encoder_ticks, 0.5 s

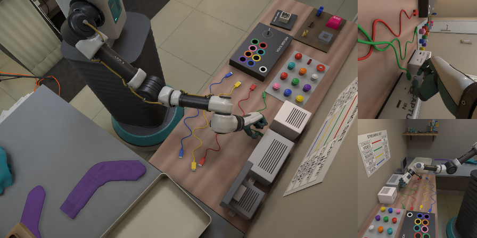R joints 45 13 60 44 -52 -102, 736 -298 65, 73 -26 -64, 34 94 1, 8, tips 20 30 107, 18 62 108, 6 44 64, -10 42 57, -22 41 52. Torso joints 309. Base. Camera 565 -708 1012, -17 39 -91, 97 22 -9
2565,2196,2736,2550,1453,882,8,20,30,107,18,62,108,6,44,64,-10,42,57,-22,41,52,309,0,0,2048

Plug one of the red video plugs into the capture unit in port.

2554,2198,2793,2529,1420,923,6,18,32,107,17,62,108,6,44,74,-10,40,64,-21,38,58,309,0,0,2048
